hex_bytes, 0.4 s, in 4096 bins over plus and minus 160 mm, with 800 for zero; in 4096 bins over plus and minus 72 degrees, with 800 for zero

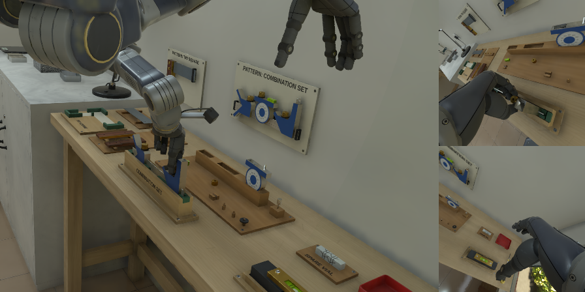R 151 93 679, 0 100 0, 83 0 56, 96, tips 15 -12 123, 21 106 124, 4 106 125, -13 107 122, -28 104 102. L -63 434 996, 1 100 0, -8 0 -100, 12, tips 15 -33 124, 24 -60 125, 6 -60 125, -10 -40 65, -21 -39 59. Base. Camera 534, 4 34 94, 99 -12 0

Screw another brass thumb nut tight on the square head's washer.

7FB8028028008008000008008008008008008008008008008008008008008008008027F87FD7FA7FFA7BFFF8007DF7F48058157FD80081B8068008007D280A7FD7D5800800800
